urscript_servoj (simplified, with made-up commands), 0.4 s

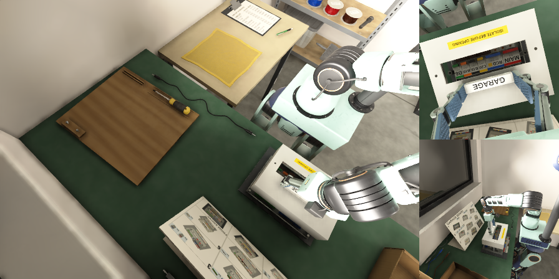R joints -83 52 -85 122 52 77 -30, 340 134 158, -20 -1 -98, -1 100 -1, 99. Torso joints 409. Base. Camera 614 -38 755, -36 -23 -91, -64 77 6
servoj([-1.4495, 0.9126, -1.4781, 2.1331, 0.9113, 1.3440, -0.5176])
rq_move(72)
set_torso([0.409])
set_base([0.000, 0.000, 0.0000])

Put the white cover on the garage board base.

servoj([-1.4055, 0.9605, -1.3942, 2.1578, 0.9894, 1.2850, -0.5572])
rq_move(89)
set_torso([0.410])
